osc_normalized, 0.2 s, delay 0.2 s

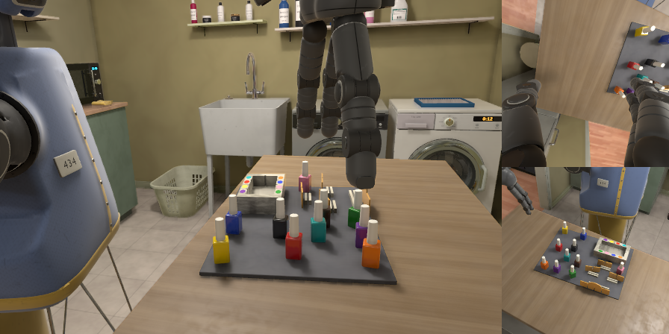R 599 -408 264, 0 1 -100, 0 100 1, 152, tips 0 -92 177, 15 90 178, -15 90 178. Base. Camera 508 -779 348, 1 96 -29, 100 -2 -3

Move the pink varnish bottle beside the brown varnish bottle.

[0.000, 0.004, 0.001, -0.004, 0.000, 0.000, -1.00, 0.000, 0.000, 0.000, 0.000, 0.000, 0.000, 0.000, 0.000, 0.000, 0.000, 0.255, 0.000]
